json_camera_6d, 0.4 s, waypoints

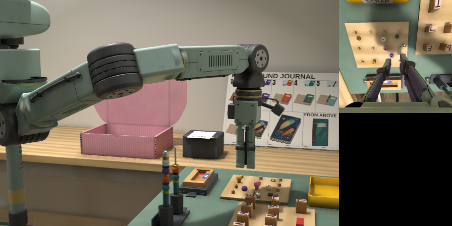R 189 113 1149, 0 99 14, -31 13 -94, 22. Camera 369, 0 -99 -14
{"arm": {"position": [0.189, 0.113, 1.149], "rotation": [0.949, 0.048, -0.311, -0.315, 0.133, -0.940], "gripper": 0.022}}

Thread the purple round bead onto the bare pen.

{"arm": {"position": [0.188, 0.160, 1.171], "rotation": [0.873, 0.072, -0.483, -0.488, 0.128, -0.863], "gripper": 0.022}}
